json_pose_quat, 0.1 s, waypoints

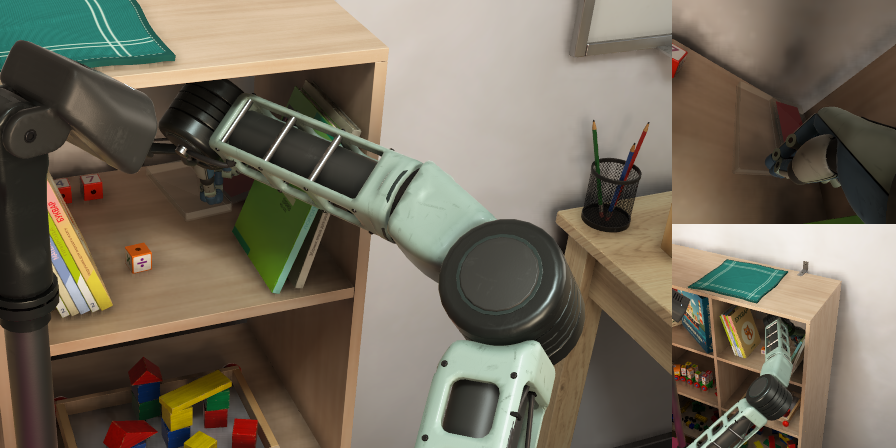R 403 705 953, 8 11 -99, 42 90 14, 0, tips 13 37 104, 20 37 104, 5 37 104, -9 36 47, -19 35 43. Camera 15 -471 1661, 37 77 -52, 92 -40 7
{"arm": {"position": [0.403, 0.705, 0.953], "rotation": [0.025, 0.218, 0.974, 0.065], "gripper": 0.000, "thumb": [0.013, 0.037, 0.104], "index": [0.020, 0.037, 0.104], "middle": [0.005, 0.037, 0.104], "ring": [-0.009, 0.036, 0.047], "little": [-0.019, 0.035, 0.043]}}

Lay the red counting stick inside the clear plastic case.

{"arm": {"position": [0.400, 0.717, 0.954], "rotation": [0.043, 0.181, 0.980, 0.064], "thumb": [0.015, 0.059, 0.093], "index": [0.016, 0.029, 0.100], "middle": [0.003, 0.027, 0.098], "little": [-0.018, 0.035, 0.043]}}
